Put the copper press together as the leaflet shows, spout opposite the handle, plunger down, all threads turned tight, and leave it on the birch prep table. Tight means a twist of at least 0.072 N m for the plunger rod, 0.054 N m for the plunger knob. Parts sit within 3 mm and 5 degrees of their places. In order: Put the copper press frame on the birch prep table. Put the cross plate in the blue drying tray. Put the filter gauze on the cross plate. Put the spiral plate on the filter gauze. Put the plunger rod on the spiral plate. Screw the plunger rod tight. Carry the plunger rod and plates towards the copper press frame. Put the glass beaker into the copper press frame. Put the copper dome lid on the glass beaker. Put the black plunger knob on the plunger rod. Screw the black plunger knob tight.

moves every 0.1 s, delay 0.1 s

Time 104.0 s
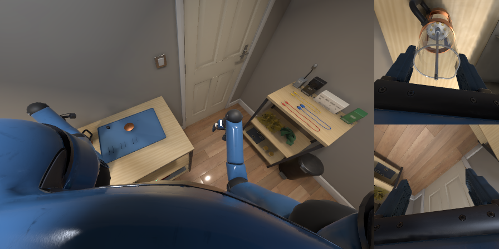C559 R555683348499598520400498507094e557651260 L314681331485599493541500409069e390618292

L501520500
L501512500
L500505500
hold
hold
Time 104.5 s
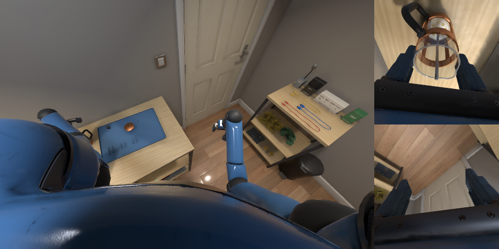C559 R555683348499598520400498507094e557651260 L314690331485599493541500409069e389616293

hold
L500500500500500500517
hold
hold
hold
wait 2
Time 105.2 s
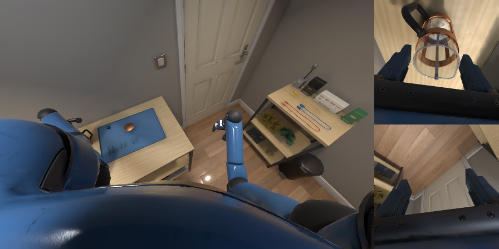C559 R555683348499598520400498507094e557651260 L314690331485599493541500409086e389616293

L500492499
L500478499
L509471504500502500504
L524474511500505500500
L539484519500508500500
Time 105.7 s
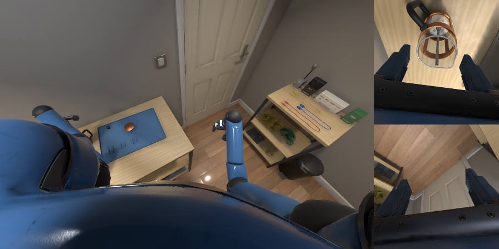C559 R555683348499598520400498507094e557651260 L317680333485599494539500408086e394622292

L548496524500511499500
L553506526500512499500
L553511526500512500500
L552514525500512500500
L551516524500511499500
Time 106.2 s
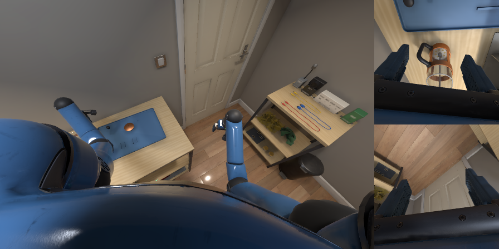C559 R555683348499598520400498507094e557651260 L343681347483599497519501402090e411634293

L550517524500511499500
L550518524500511500500
L549521524500511500500
L547523523500511500500
L542524520500510500500
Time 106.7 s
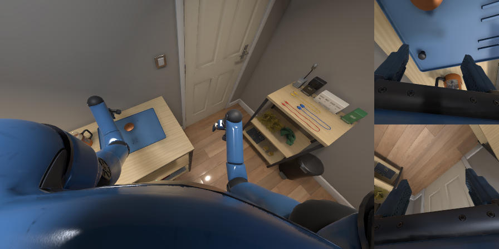C559 R555683348499598520400498507094e557651260 L371691361483599500498500400090e425640294

L535524517501508500500
L525523512501506500500
L516521507
L508515504500501500500
L502507502500501500500
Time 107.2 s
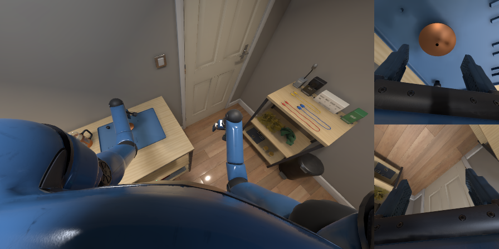C559 R555683348499598520400498507094e557651260 L385704368483598502487500401090e430641295

L500501500
hold
hold
L499510498
L498521498
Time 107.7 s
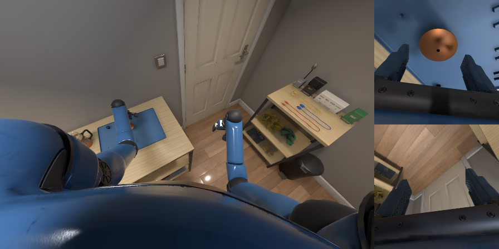C559 R555683348499598520400498507094e557651260 L385705369483598503486500401090e430641295

L498523498
L498519500
L499511500
L499503500
hold
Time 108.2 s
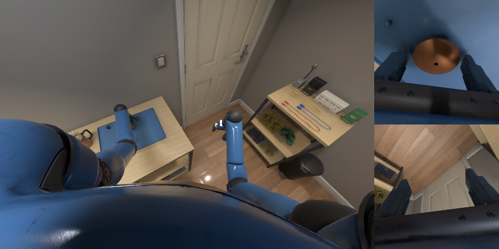C559 R555683348499598520400498507094e557651260 L385715368483598502486500401090e429640296

L500499499500500500492
hold
hold
hold
hold
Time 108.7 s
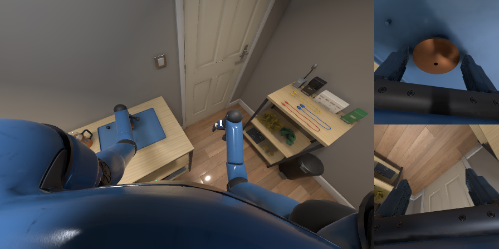C559 R555683348499598520400498507094e557651260 L384715368483598502486500401083e429640297

L500500500500500500492
hold
L500499500500500500492
hold
hold
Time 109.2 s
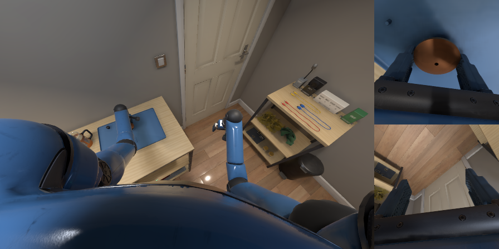C559 R555683348499598520400498507094e557651260 L384715368483599502486500401072e429640297

hold
L501500500500500500492
hold
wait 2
L499484499
L496467498
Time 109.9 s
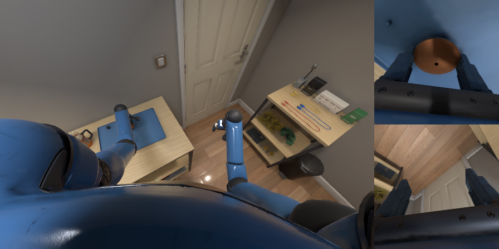C559 R555683348499598520400498507094e557651260 L385712368483598502486500401072e430640296

L489456495500498500500
L480451489500495500500
L470452484500493499500
L461457481500492499500
L455463479499491500500
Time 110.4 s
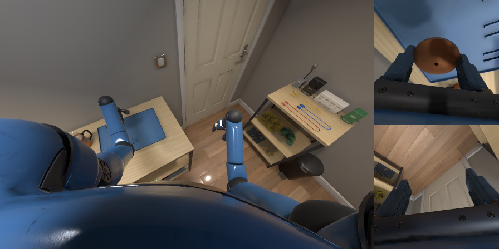C559 R555683348499598520400498507094e557651260 L372688361484599502495501400072e424640294

L452468477499490500500
L450472476500489500500
L449476475500489500500
L448479474499489500500
L448482474499489501500
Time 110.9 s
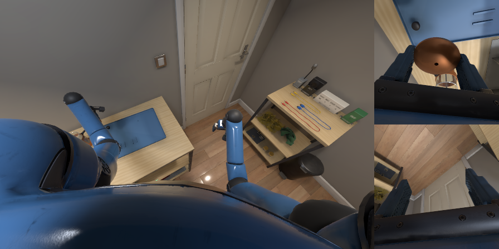C559 R555683348499598520400498507094e557651260 L344673347484599498515500401072e409633294

L449487474500489501500
L452491476500490501500
L458495479500491501500
L464499482500492501500
L472504486500494501500
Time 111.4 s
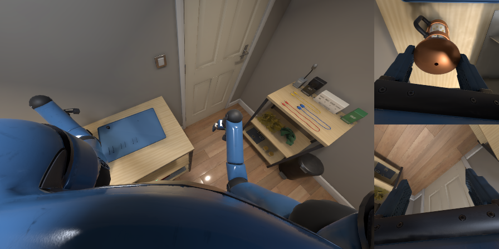C559 R555683348499598520400498507094e557651260 L320670334484599494534500406072e394622292

L480507491500496501500
L489509495
L497508498
L500504500
hold
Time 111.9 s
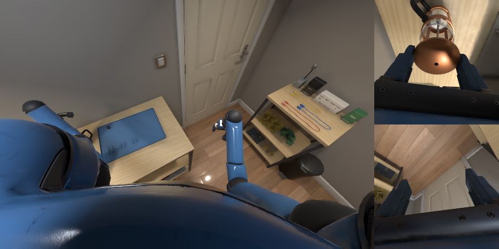C559 R555683348499598520400498507094e557651260 L314674331484598494537500407072e391619292

hold
hold
L502501500
L503502500500500499500
L502502500
hold
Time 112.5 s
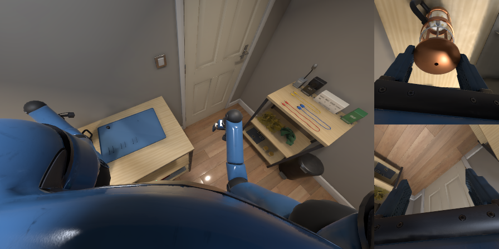C559 R555683348499598520400498507094e557651260 L315674331485599494537500407072e391620292

L500502500
L500504500
L500505500
L500505500
hold
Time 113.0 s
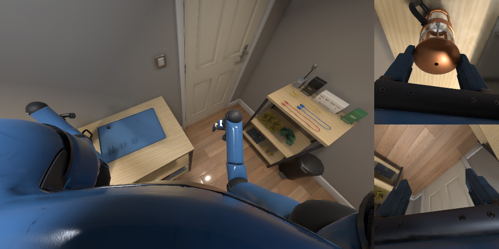C559 R555683348499598520400498507094e557651260 L315677332485599494537500407072e391619292

hold
hold
L500512499
L500523500
L500521500
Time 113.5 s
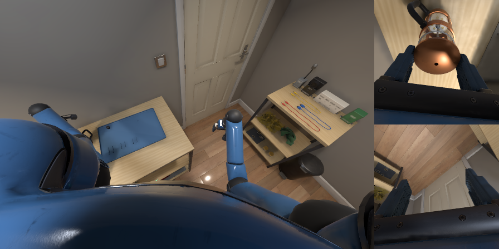C559 R555683348499598520400498507094e557651260 L315682332485599493537500407072e391619292

L500513500
L500506500
hold
hold
hold
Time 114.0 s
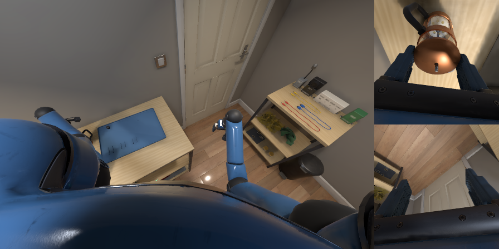C559 R555683348499598520400498507094e557651260 L315686332484599494537500407072e390619292

L500500500500500500514
hold
hold
hold
L500498500
L500486500
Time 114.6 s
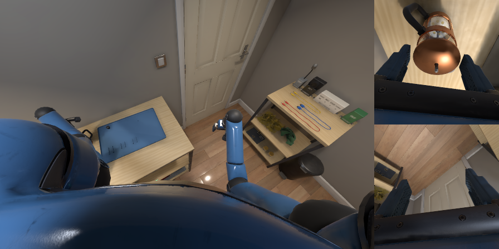C559 R555683348499598520400498507094e557651260 L315686332484599494537500407086e391619292

L501474501500501500492
L508469508499509498500
L516472517498518496500
L521482525498525495500
L525493529498528495492
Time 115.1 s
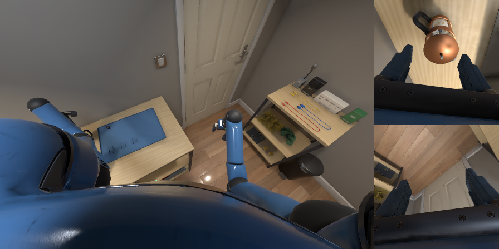C559 R555683348499598521400498507094e557651260 L321672339488599495513497401078e393619295

L526499530498530495500
L526502529498531495492
L526504529499530495500
L526505529500530495492
L525505528500530495500
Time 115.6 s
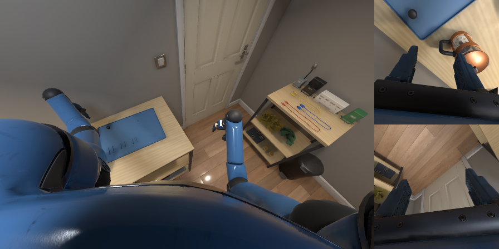C559 R555683348499598520400498507094e557651260 L335673355495600498456496410055e397616303

L523505527501528495492
L519505522501522496500
L515504516501517498500
L508502508501509499500
hold
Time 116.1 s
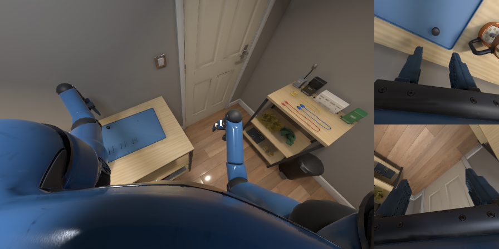C559 R555683348499598520400498507094e557651260 L344676366500600500426500433047e398613308

L500500500500500500500
L500500500500500500497
hold
hold
R500504500e500504500 L500503500e500504500
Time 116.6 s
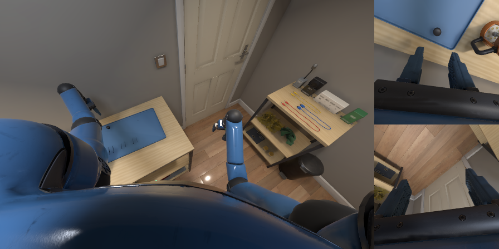C559 R555683348499598520400498507094e557651260 L344676366500600500426500433044e398612308

R500510500e500511500 L500510499e500511500
R500517500e500517500 L500517499e500517500
R500522500e500520499 L500523500e500519500
R500526500e500521498 L500526500e499519501
R500523500e500521499 L500523500e500519500
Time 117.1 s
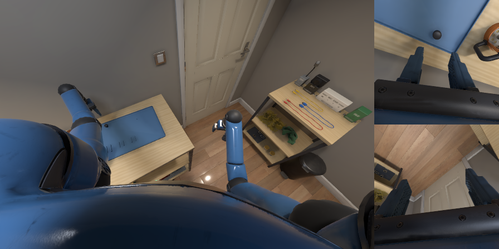C559 R555684348499598520400498507094e557651260 L344678366501600500426500433044e398612308

R500519499e500520500 L500519500e500520500
R500518499e500520500 L500517500e500520500
R500520499e500520500 L500519500e500520500
R500519500e500520500 L500519500e500520500
R500519500e500520500 L500520500e500520500
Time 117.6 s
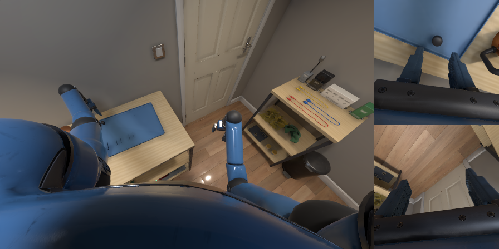C559 R555684348499598520400498507094e557651260 L344678366500600500426500433044e398612308

R500519500e500520500 L500519500e500520500
R500519500e500520501 L500518500e500520500
R500514500e500520502 L500514500e500521500
R501507500e500513502 L500507499e500515499
hold
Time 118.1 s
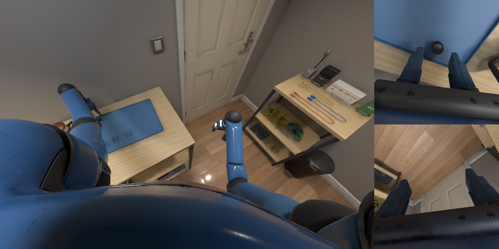C559 R555682348499598520400498507094e557651260 L344676366500600500426500433044e398612308

hold
hold
hold
L500502500
L500510500
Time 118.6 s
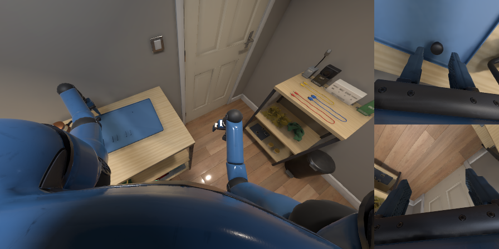C559 R555682348499598521400498507094e557651260 L343676366500600500426500433044e398612308

L501518499
L501521499
L500518499
L500510500
L500503500
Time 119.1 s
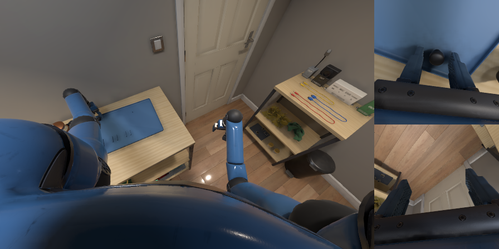C559 R555683348499598520400498507094e557651260 L344685366501600500426500433044e397611309

hold
L500499500500501500460
L500500499500501500460
L500500499500500500460
hold
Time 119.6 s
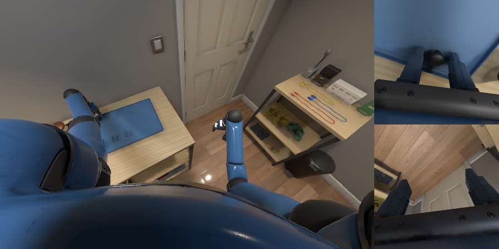C559 R555683348499598520400498507094e557651260 L344685366500600500425500434039e397611309

L500500500500500500461
hold
hold
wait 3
R500498500 L500497500
R500491500e500491500 L500491500e501492500
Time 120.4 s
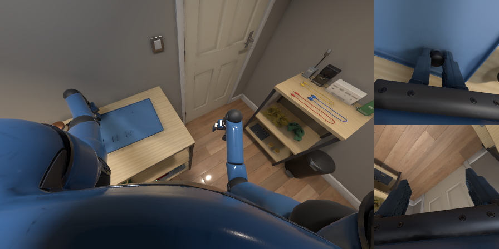C559 R555682348499598520400498507094e557651260 L344685366500600500425500434023e397611309

R500484500e500483499 L500484500e500483500
R500482499e500481499 L500482500e500480501
R500487499e500486499 L501486499e500486500
R500493500e500493500 Le501493500
hold
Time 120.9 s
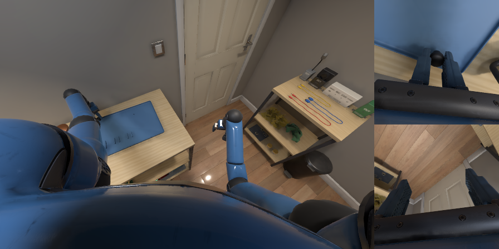C559 R555683348499598521400498507094e557651260 L344685366500600500425500434023e397611309

R500500500
hold
hold
L498483497500497501500
L494467493500492501500
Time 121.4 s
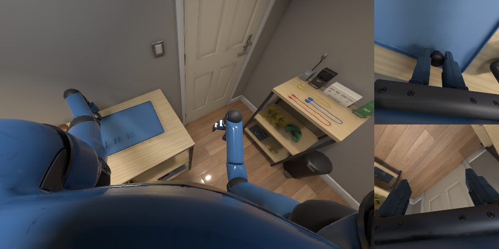C559 R555683348499598520400498507094e557651260 L343682366500600500426500432023e398612308

L489458486500484500500
L483455479500476500500
L478458474500471500500
L476463472500468499500
L475467472499467499500
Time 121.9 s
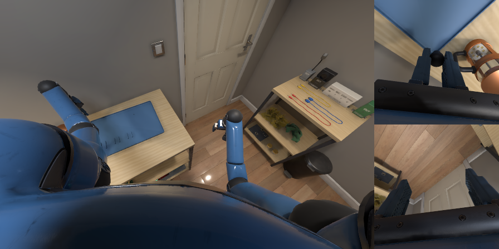C559 R555683348499598520400498507094e557651260 L334660354499600501464500407023e394614302

L475471473499467500500
L476476472500467500500
L476479472500467500500
L476483473500468500500
L478489475500470500500
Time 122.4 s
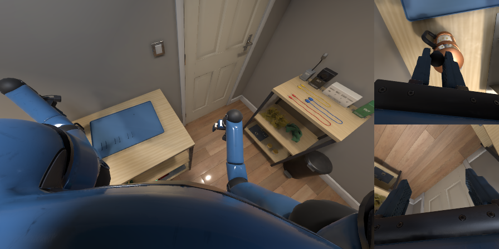C559 R555682348499598520400498507094e557651260 L321647339500600500526500404023e385609296

L482497479500475500500
L487505485500482500500
L493509492500490501500
L498508498
L500505500
